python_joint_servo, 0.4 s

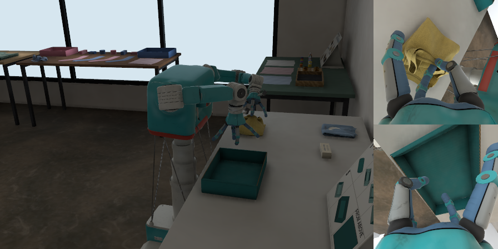R joints 97 91 -84 124 -73 84 -63, 375 -345 145, -1 -1 -100, 40 -91 0, 40, tips 0 -27 123, 96 0 108, 0 26 123, -93 0 111. L joints 38 70 -33 131 -81 60 -28, 353 165 82, 3 -69 -72, 5 -72 69, 0, tips 0 7 125, 75 0 122, 0 -6 123, -75 0 122. Torso joints 350. Base. Camera 699 -1791 781, -33 88 -35, 94 34 -4
right.servo_j([1.696, 1.595, -1.469, 2.158, -1.278, 1.470, -1.096])
right.gripper.move(0.040)
right.move_thumb(0.000, -0.027, 0.123)
right.move_index(0.096, 0.000, 0.108)
right.move_middle(0.000, 0.026, 0.123)
right.move_ring(-0.093, 0.000, 0.111)
left.servo_j([0.668, 1.214, -0.578, 2.286, -1.407, 1.055, -0.487])
left.gripper.move(0.000)
left.move_thumb(0.000, 0.007, 0.125)
left.move_index(0.075, 0.000, 0.122)
left.move_middle(0.000, -0.006, 0.123)
left.move_ring(-0.075, 0.000, 0.122)
torso.move(0.350)
base.move(0.000, 0.000, 0.000)

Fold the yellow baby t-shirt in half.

right.move_index(0.096, 0.000, 0.109)
right.move_middle(0.000, 0.027, 0.123)
right.move_ring(-0.097, 0.000, 0.108)
left.servo_j([0.625, 1.227, -0.564, 2.277, -1.389, 1.034, -0.538])
left.move_thumb(0.000, -0.020, 0.106)
left.move_index(0.076, 0.000, 0.122)
left.move_middle(0.000, 0.024, 0.098)
left.move_ring(-0.076, 0.000, 0.122)
